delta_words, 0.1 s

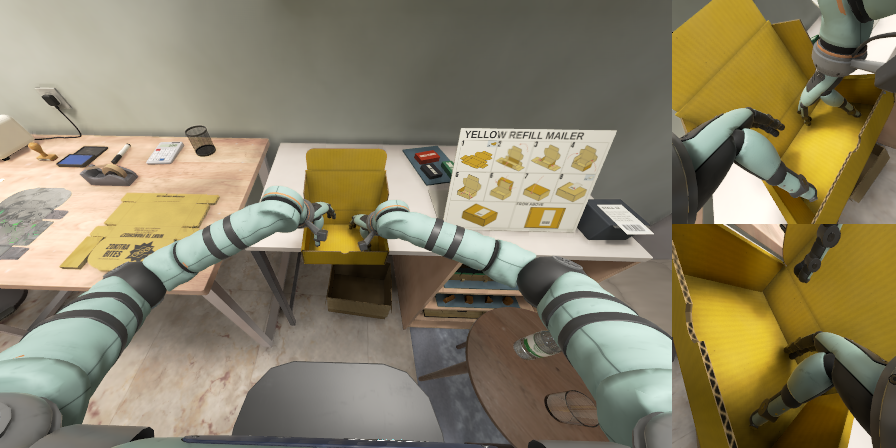R 74 556 408, 1 100 0, -46 0 89, 81, tips 13 -10 103, 18 89 104, 4 90 105. L -30 470 373, 14 99 1, -38 7 -92, 81, tips 13 8 104, 18 -87 105, 3 -87 105. Base. Head 1 47. Camera 574, 0 77 64, 100 0 0

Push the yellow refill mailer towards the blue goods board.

R down 1 near 1 tipaway 0 close 1t500500500m500500500 L right 1 down 8 away 11 tipnear 1 cw 6 tipleft 8 close 1t500502500i500498500m500497500
